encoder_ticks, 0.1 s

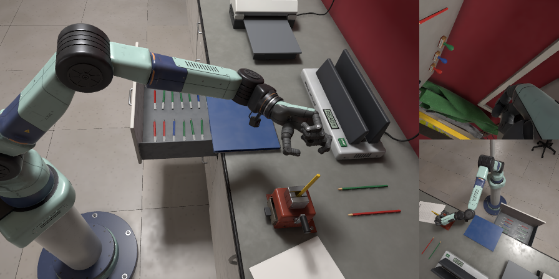R joints 40 47 3 64 76 -64 -151, 450 -618 514, -71 -70 -3, 70 -71 8, 25, tips 17 19 107, 16 74 108, 6 44 74, -10 40 66, -22 39 59. Camera 9 -635 1044, 49 33 -81, 63 -78 7
2499,2582,2077,2773,2910,1320,328,25,17,19,107,16,74,108,6,44,74,-10,40,66,-22,39,59

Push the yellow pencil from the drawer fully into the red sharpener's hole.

2473,2577,2088,2746,2932,1293,286,25,16,19,108,16,74,108,6,44,74,-10,40,65,-22,39,60
